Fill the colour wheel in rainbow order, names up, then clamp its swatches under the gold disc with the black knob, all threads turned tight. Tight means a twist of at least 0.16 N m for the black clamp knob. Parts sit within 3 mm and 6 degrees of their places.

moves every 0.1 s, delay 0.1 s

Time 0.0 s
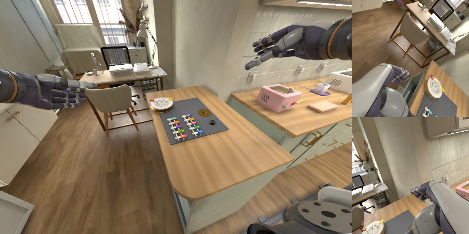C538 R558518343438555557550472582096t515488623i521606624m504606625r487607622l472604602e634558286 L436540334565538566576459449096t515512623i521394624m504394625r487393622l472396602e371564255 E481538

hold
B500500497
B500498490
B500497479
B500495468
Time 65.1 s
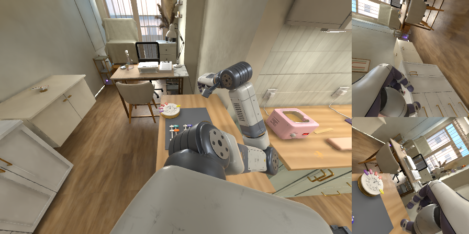C542 R538579383511591541443472577012t515528625i515566625m506544574r490540566l479539559e582605308 L375582183443582502506506400012t515472625i516434626m507457574r490460566l478461559e456556098 E427542

R484517503497509497500
R481527504496509497500
R479537504496510497500
R477543506496510497500
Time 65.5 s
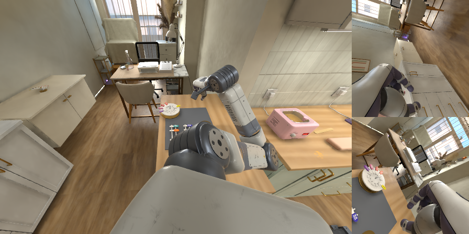C542 R533586384518592536451477584012t515528625i515566625m506544574r490540566l479539559e582604310 L375582183443582502506506400012t515472625i516434626m507457574r490460566l478461559e456556098 E427542

R476547506496510497500
R475549506496510497500
R476549505496510497500
R476549505496510498500
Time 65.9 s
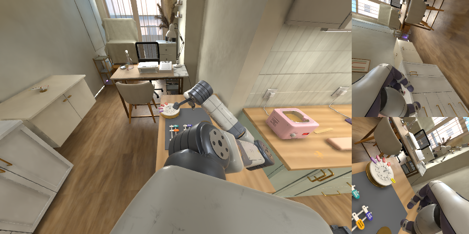C542 R524604386526593527463484592012t515528625i515566625m506544574r490540566l479539559e579607313 L375582182443582502506506400012t515472625i516434626m507457574r490460566l478461559e456556098 E427542

R477550505495510498500e486508515
R477550506495510498500e485508516
R478550506495509498500e482510516
R479549505496509498500e479514513
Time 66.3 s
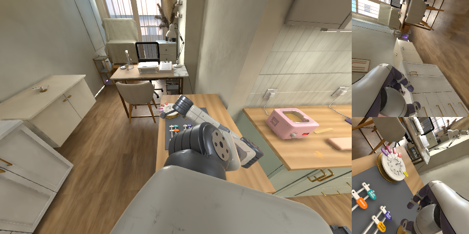C542 R515624388533593517476491597012t515528625i515566625m506544574r490540566l479539559e573610319 L375582183443582502506506400012t515472625i516434626m507457574r490460566l478461559e456556098 E427542

R481545504496509498500e479514511
R484540504496508499500e480513509
R489532503496507500500e484510506
R493524502497506500500
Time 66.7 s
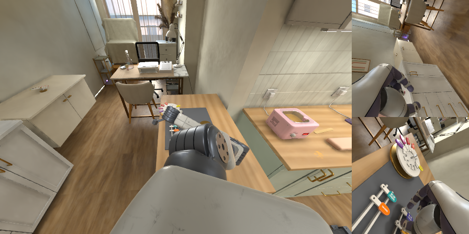C542 R508643389537593507489497599012t515528625i515566625m506544574r490540566l479539559e565616323 L375582182443582502506506400012t515472625i516434626m507457574r490460566l478461559e456556098 E427542

R497513501
hold
R500500499500500500500
hold
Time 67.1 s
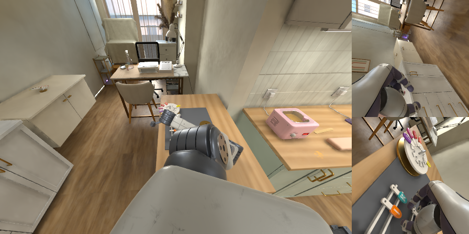C542 R506649390537593502494500600012t515528625i515566625m506544574r490540566l479539559e561618324 L375582182443582502506506400012t515472625i516434626m507457574r490460566l478461559e456556098 E427542

R500500500
R500502501
R500504501
R500507500
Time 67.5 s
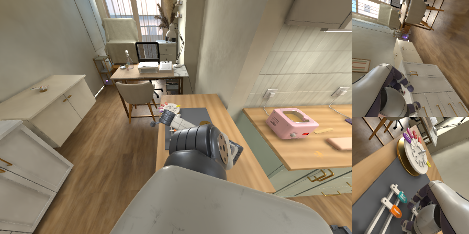C542 R506649390537593502494500600012t515528625i515566625m506544574r490540566l479539559e561618324 L375582183443582502506506400012t515472625i516434626m507457574r490460566l478461559e456556098 E427542

R500509500
R499510500500501499500
R499510500
R499510500
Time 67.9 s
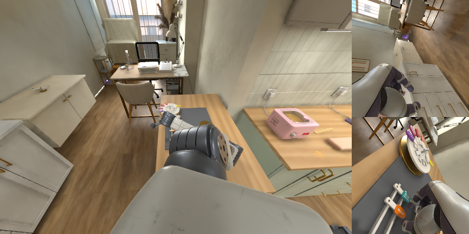C542 R506653390538593502494500600012t515528625i515566625m506544574r490540566l479539559e561619324 L375582183443582502506506400012t515472625i516434626m507457574r490460566l478461559e456556098 E427542

R500508500
R500505500t500506500i500495500
R501502499500500501500
Rt500506500i500495500
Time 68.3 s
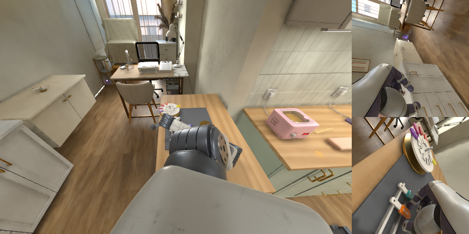C542 R505656390538592502495500600011t515529625i515565625m506544574r490540566l479539559e560619323 L375582182443582502506506400012t515472625i516434626m507457574r490460566l478461559e456556098 E427542

R500500500t500501500i500498500
Rt501505498i501495498m500500499r500500499
Rt501507498i501493498m500500497r500500497l500500498
Rt501508498i501492498l501500497
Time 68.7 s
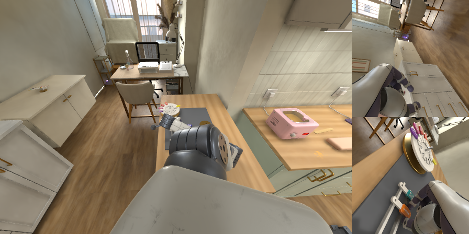C542 R505656390537593502495500600006t515532625i515562626m506544574r490540566l479539559e561620322 L375582183443582502506506400012t515472625i516434626m507457574r490460566l478461559e456556098 E427542

Rm500500497r500500497
Rm500500497r500500497l501501497
R500499500m500500497r500500497
R500493501t500507498i501494498m500500497r500500497
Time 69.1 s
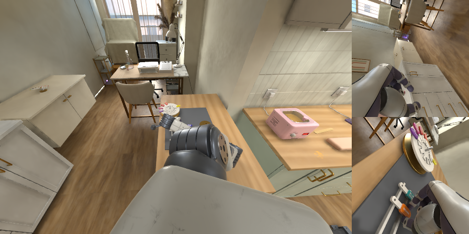C542 R505656390537593502495500600005t515533625i515561626m507544570r490540563l479539556e561620322 L375582183443582502506506400012t515472625i516434626m507457574r490460566l478461559e456556098 E427542

R499485505500498500500m500500497r500501498l500501499
R497480513500493500500t500506498
R496479521500486499500m500500499
R495477533500480499500i501495499r500501500
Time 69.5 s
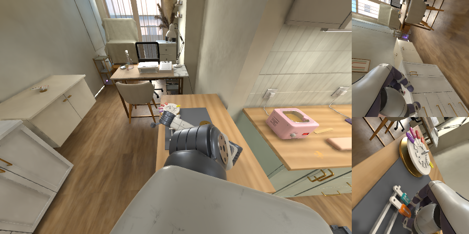C542 R505651392537593504491500600005t515533624i515562625m507544567r490541560l479541554e561618325 L375582183443582502506506400012t515472625i516434626m507457574r490460566l478461559e456556098 E427542

R493475543500475499500m500500501e508474525
R490474553501472499500e506470529
R489475558501469498500t501505499
R489479561501468499500l500500501
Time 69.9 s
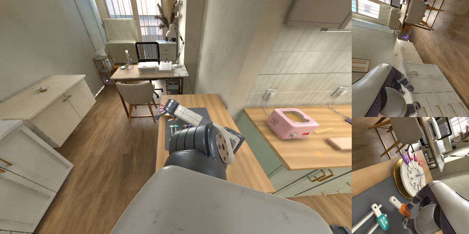C542 R502641409536592516459500591005t515533624i516562626m507544567r490541560l479541554e564608334 L375582183443582502506507400012t515472625i516434626m507457574r490460566l478461559e456556098 E427542

R489481564501466499500
R490487565502465499500
R490491565502465500500
R491499557502468500500
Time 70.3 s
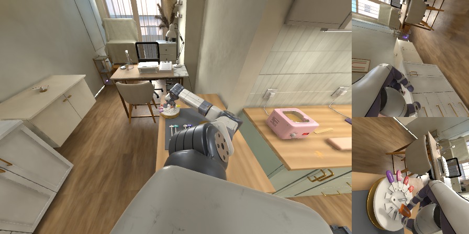C542 R497634435527591531423501563005t515533624i516562626m507544567r490541560l479541555e561595348 L375582183443582502506507400012t515472625i516434626m507457574r490460566l478461559e456556098 E427542

R492505550503471501500
R495512540503475501500
R497516529502480501500
R498520520501484500500e465496515
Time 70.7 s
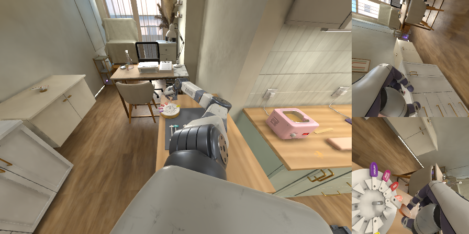C542 R493635455512590541404500528005t515533624i516562626m507544567r490541560l479541555e549586359 L375582182443582502506506400012t515472625i516434626m507457574r490460566l478461559e456556098 E427542

R499520513502487500500
R501519508502490500500
R500516503501494500500
hold
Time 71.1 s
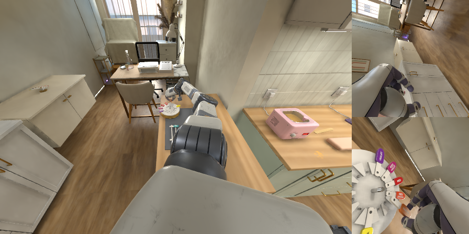C542 R493643462503590544400499509005t515533624i516562626m507544567r490541560l479541555e536586364 L375582182443582502506506400012t515472625i516434626m507457574r490460566l478461559e456556098 E427542

hold
R500500499
hold
hold
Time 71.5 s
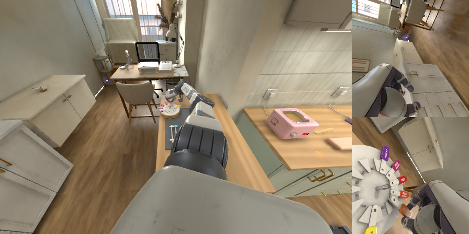C542 R492645462502589545400499507005t515533624i516562626m507544567r490541560l479541555e534587364 L375582183443582502506506400012t515472625i516434626m507457574r490460566l478461559e456556098 E427542

hold
R501501501500501502500
R503502501500502504500
R502504501
R501505500
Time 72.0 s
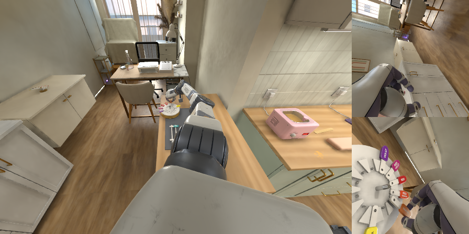C542 R493645462501589545400497508005t515533624i516562626m507544567r490541560l479541555e534588364 L375582183443582502506506400012t515472625i516434626m507457574r490460566l478461559e456556098 E427542

R499505500
R500505500
R500505500
R500505500
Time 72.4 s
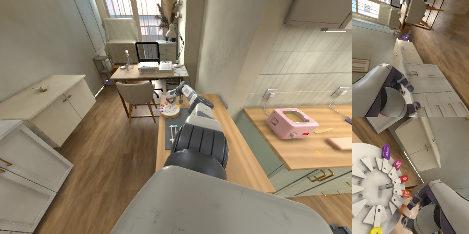C542 R493647462500589545400496509005t515533624i516562626m507544567r490541560l479541555e533589364 L375582182443582502506506400012t515472625i516434626m507457574r490460566l478461559e456556098 E427542

hold
hold
hold
Rt500503499i500496499
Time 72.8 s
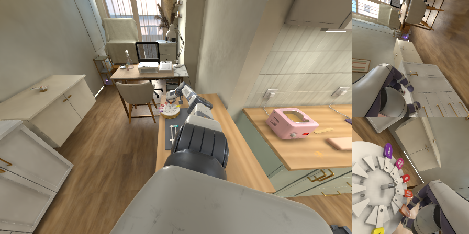C542 R493648462500589545400496509005t515533624i516562626m507544567r490541560l479541555e532589364 L375582182443582502506506400012t515472625i516434626m507457574r490460566l478461559e456556098 E427542

Rt500501500i500499500
Rt500499500i500501500
Rt500497500i500504500
Rt500496500i500504500
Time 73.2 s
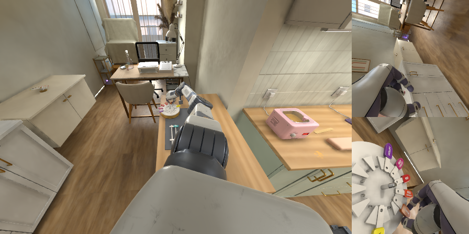C542 R493648462500589545400496509007t515532625i516563626m507544567r490541560l479541555e532589364 L375582183443582502506506400012t515472625i516434626m507457574r490460566l478461559e456556098 E427542

hold
Rm500500502r500500502l500500502
R501495500m500499504r500499504
R501487500r500499505
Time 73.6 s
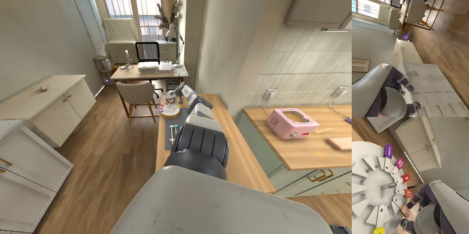C542 R493648462500589545400496509012t515528625i516566626m507544568r490541560l478541555e532589364 L375582182443582502506506400012t515472625i516434626m507457574r490460566l478461559e456556098 E427542

R502483497499502500500m500499504r500499503l500500502
R504486491499505500500r500500502
R506489486498508500500e533502488
R510492478498512500500m499501502l501498502e539509481
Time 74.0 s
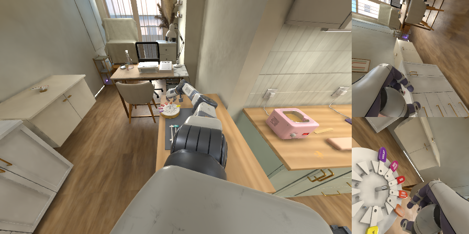C542 R494643461502590544401496512012t515528624i516567626m507543573r491540565l478541558e539587363 L375582182443582502506506400012t515472625i516434626m507457574r490460566l478461559e456556098 E427542

R515492471497516500500e544511475
R519494465497520500500i499499499l500499501e547508471
R523495456496524501500e547508466
R526497448496527502500e545512459
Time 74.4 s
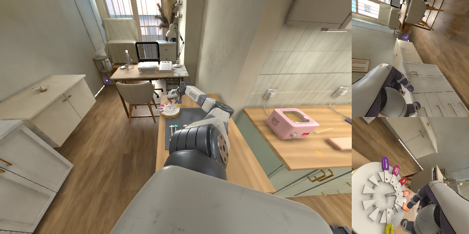C542 R500640450511591540405497532012t515528624i516567626m506544574r491540566l479539560e556591354 L375582182443582502506506400012t515472625i516434626m507457574r490460566l478461559e456556098 E427542

R530499442495530502500e539519454
R531501441495531502500
R531504441495532502500
R530507441496532503500
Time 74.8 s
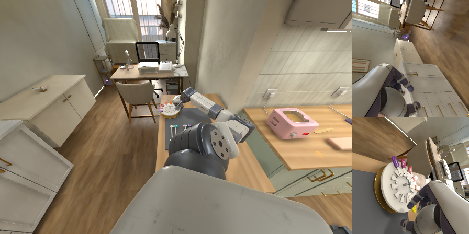C542 R512639427522594528426498567012t515528624i515566625m506544574r491540566l478539559e572597336 L375582182443582502506506400012t515472625i516434626m507457574r490460566l478461559e456556098 E427542

R529509443496532503500
R527511447496531504500
R523513455496528504500
R518516462496525503500
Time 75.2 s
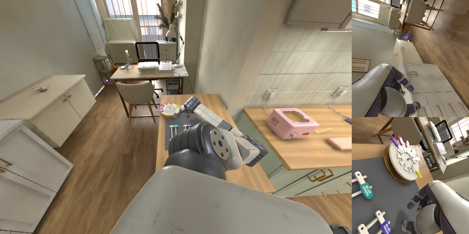C542 R525642404526596513461498592012t515528624i515566625m506544574r491540566l478539559e577608316 L375582183443582502506506400012t515472625i516434626m507457574r490460566l478461559e456556098 E427542

R512517473497521502500
R506516484498516502500
R503511492498510501500
R500505497499504501500
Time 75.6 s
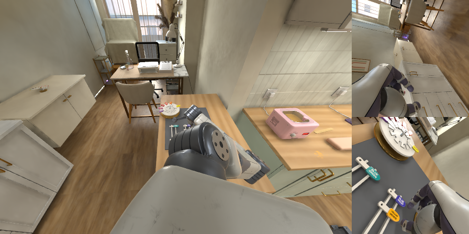C542 R531647392525597503491499600012t515528625i515566625m506544574r491540566l478539559e575615305 L375582183443582502506506400012t515472625i516434626m507457574r490460566l478461559e456556098 E427542

hold
hold
hold
R500504500
R500507500
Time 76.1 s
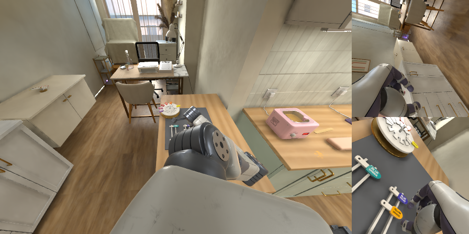C542 R531649391524597501495500600012t515528625i515566625m506544574r491540566l478539559e574616304 L375582183443582502506506400012t515472625i516434626m507457574r490460566l478461559e456556098 E427542

R500510500
R500510500
R500511500500499499500
R500511500
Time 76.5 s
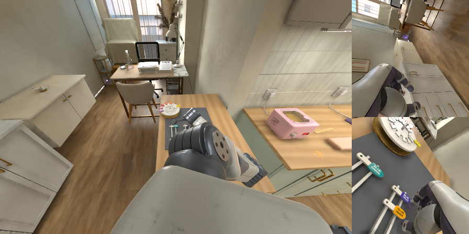C542 R531652391524597501494500600012t515528624i515566625m506544574r491540566l478539559e573617303 L375582182443582502506506400012t515472625i516434626m507457574r490460566l478461559e456556098 E427542

R500510500
R500507500t500505500i500496500
R500504500500500501500
Rt500505500
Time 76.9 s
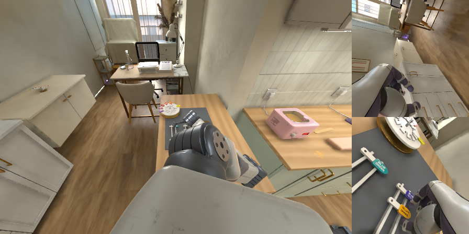C542 R531656391525597501494500600011t515529625i515565625m506544574r491540566l478539559e573618302 L375582182443582502506506400012t515472625i516434626m507457574r490460566l478461559e456556098 E427542

Rt500505500i500496500
Rt500503499i500498499
Rt501505498i501495498m500500497r499500498l501500498
Rr500500497
